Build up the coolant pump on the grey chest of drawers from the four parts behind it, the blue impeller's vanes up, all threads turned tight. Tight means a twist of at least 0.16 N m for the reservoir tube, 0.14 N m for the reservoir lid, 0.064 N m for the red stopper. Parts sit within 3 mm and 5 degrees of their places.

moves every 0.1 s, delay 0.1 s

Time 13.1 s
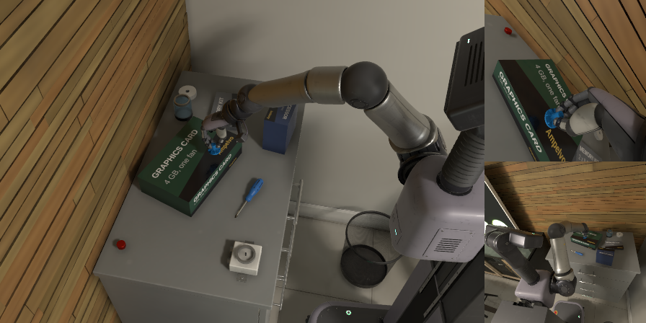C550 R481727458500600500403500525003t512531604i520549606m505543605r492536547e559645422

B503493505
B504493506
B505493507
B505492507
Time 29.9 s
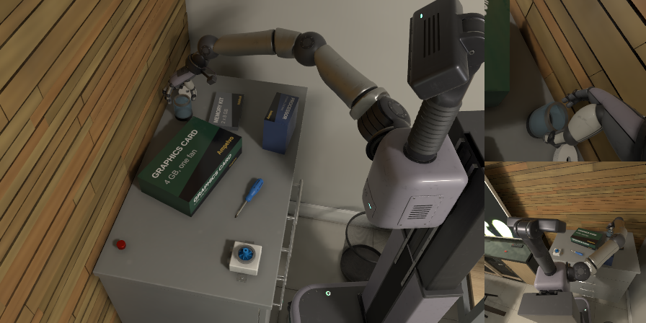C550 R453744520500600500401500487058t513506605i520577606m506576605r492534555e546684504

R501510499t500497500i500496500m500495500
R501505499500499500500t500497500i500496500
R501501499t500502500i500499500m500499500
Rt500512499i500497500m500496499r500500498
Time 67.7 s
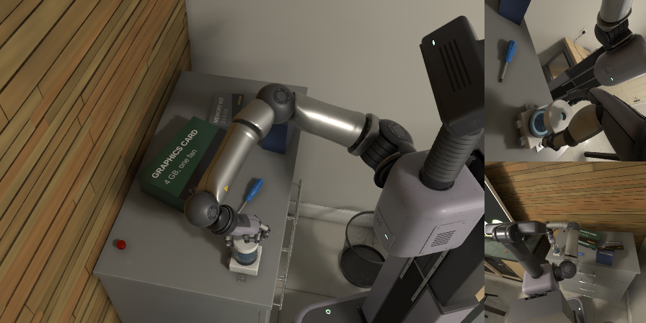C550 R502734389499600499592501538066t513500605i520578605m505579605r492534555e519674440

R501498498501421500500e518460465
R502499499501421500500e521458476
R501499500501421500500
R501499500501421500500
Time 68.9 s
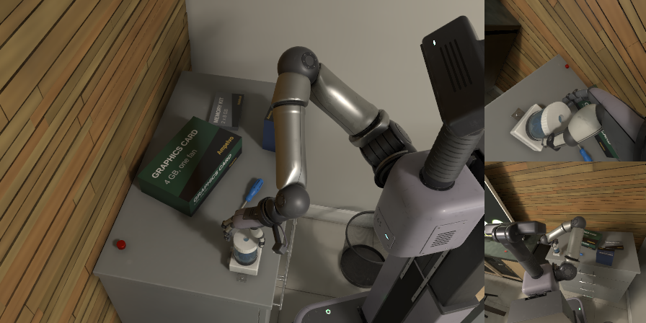C550 R502733388501600499402501519066t513500605i520578605m505579605r492534555e531657450

R503499499500424501500
R502499499500427502500e521524549
R501498499499436502500
R500498499499446502500t500505500i500495500m500495500
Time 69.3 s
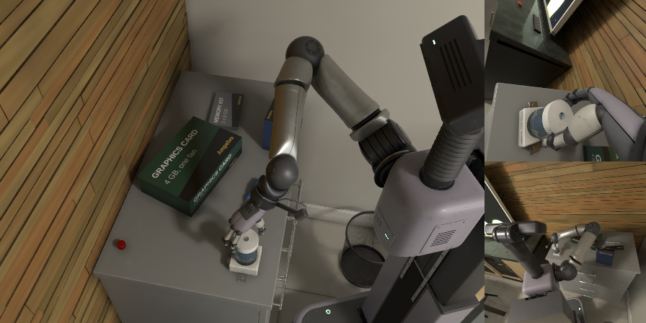C550 R503734389502600501419502442066t513500605i520578605m505579605r492534555e537664470

R499498499499461502500
R499498499499474502500i500495500m500495500
R500499499499485501500t500504500i500495500m500495500
Rt500504500
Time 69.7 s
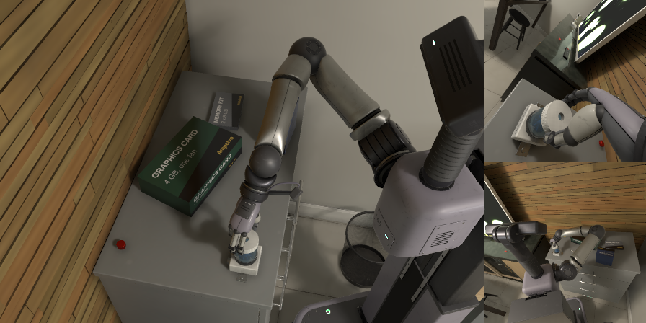C550 R503733389500600500449500414056t513504605i520573605m505573605r492534555e539669476

Ri500498500m500499500
Rt500511500i500496500m500496500r500500498
Rt500517499i500492500m500493499
Rt500517499r500500497
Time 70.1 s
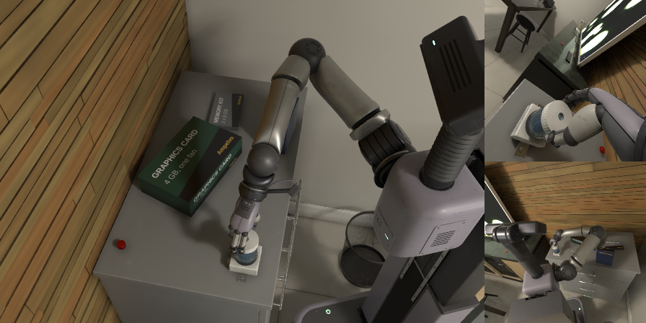C550 R503733389500600499453499412053t513506605i520572605m505572605r492534554e539670476

R500500498t500518498i499490499m500491498
Rr500500498
R500500498501503500500t500518498m500491499r500500498
R500500499501513500500m500492499r500500498
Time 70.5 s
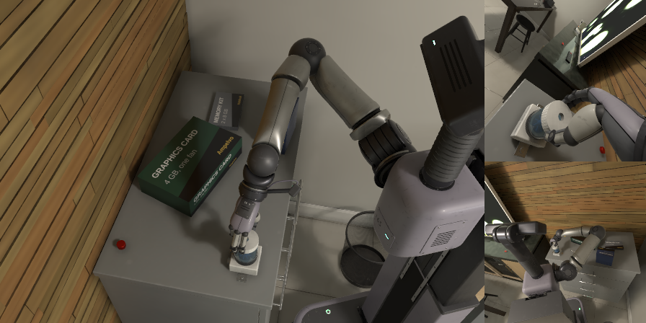C550 R503733388500600499453499412051t513507605i520570605m505570605r492534551e539670476

R500500499501525500500
R500500499500539500500t500518498i499492500r500501498e499482486
R500500499500549500500
R499500498500558500500t501516498m500493499r500501498
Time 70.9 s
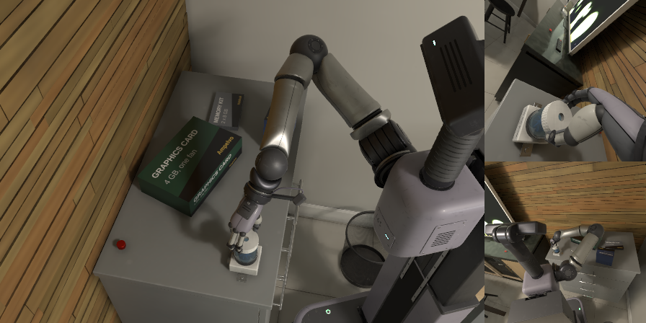C550 R503733388500600501431500428051t512507605i520570605m505571605r492534549e540666474

R499500498499567500500e484474452
R498500498499573501500r500501499
R498500498500576501500t501515499i499493500
R498500499500577501500t501514499m500494499r500501499
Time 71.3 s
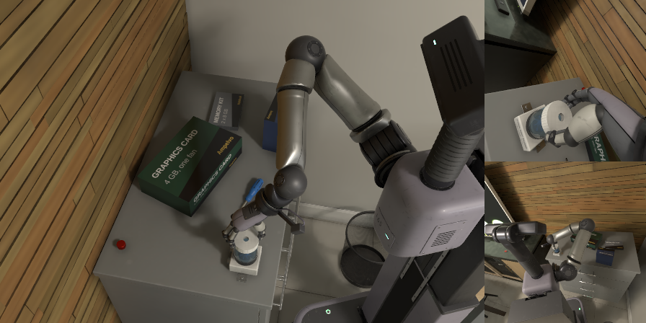C550 R503733388501600500401501490051t512506604i520570605m505570605r492535547e536658462

R499500499500577500500i499495500m500495500
R499500499500577500500
R500500499501578500500
R500500499501578499500
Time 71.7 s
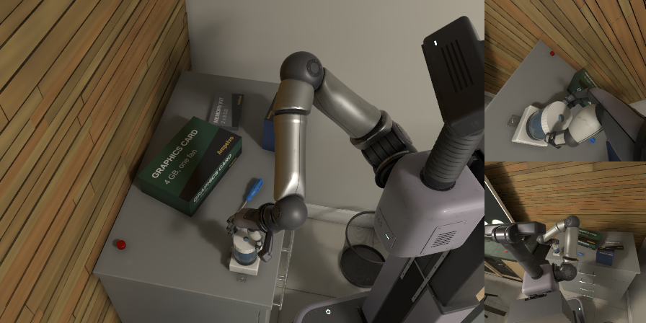C550 R502733388500600499425500566052t511506604i519569606m505570605r492536547e531653441

R500500499500578499500
R500500500500578499500t504515499
R501500500499577499500
R501500499499577499500
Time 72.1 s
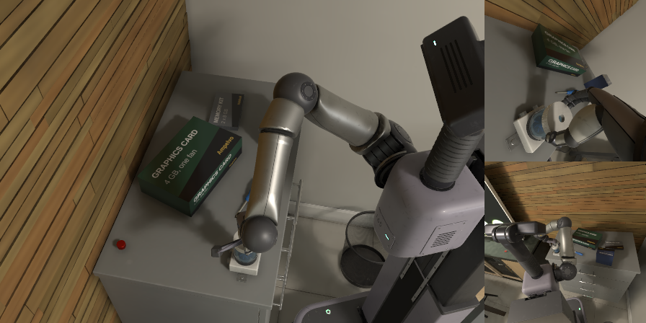C550 R502733389499600500499500600051t511506604i519570606m505570605r492536547e527657428

R500501499499578499500t504513499
R500501499499578499500e488518513
R500501500499578499500t503511499
R500501499499578500500e492516537
